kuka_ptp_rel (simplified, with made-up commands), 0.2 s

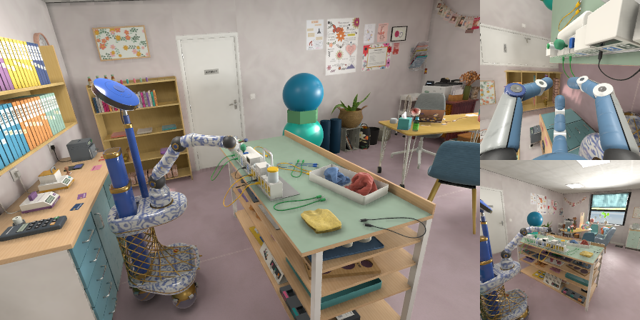R joints 31 33 2 61 -115 -99 -81, 601 -53 1128, 29 87 -39, -40 -26 -88, 29, tips 0 -22 147, 19 11 146, -20 11 146. Torso joints 393. Base. Camera 256 -1672 1660, 21 91 -36, 96 -26 -8

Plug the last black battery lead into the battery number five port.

PTP_REL {A1 -0.04, A2 1.48, A3 -0.75, A4 -4.53, A5 -5.60, A6 -3.52, A7 -9.51}
